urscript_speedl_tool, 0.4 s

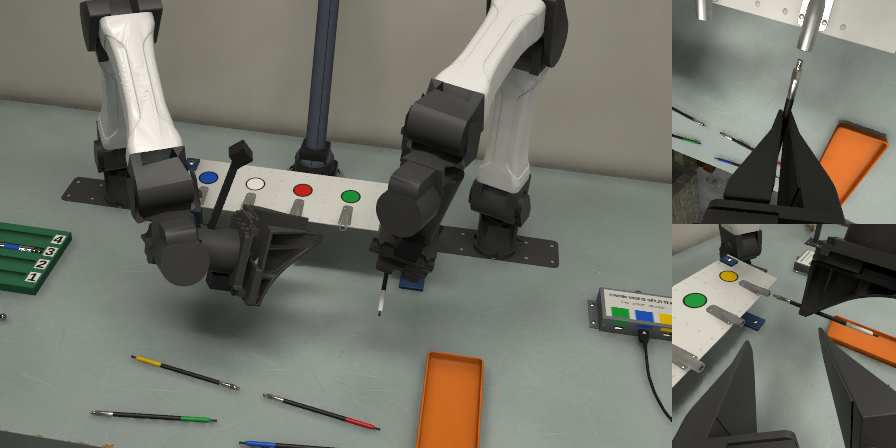R -5 722 960, 93 30 22, 31 -30 -90, 60. L 104 765 953, -26 96 5, 95 27 -14, 5. Camera 1685, 3 60 80, 100 -4 0

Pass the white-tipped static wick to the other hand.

speedl(in_tool([0.000, 0.000, 0.000, 0.00, 0.00, 0.00]), a=5) # right
rq_move(52) # right
speedl(in_tool([0.015, 0.002, 0.000, 0.01, 0.00, 0.00]), a=5) # left
rq_move(254) # left
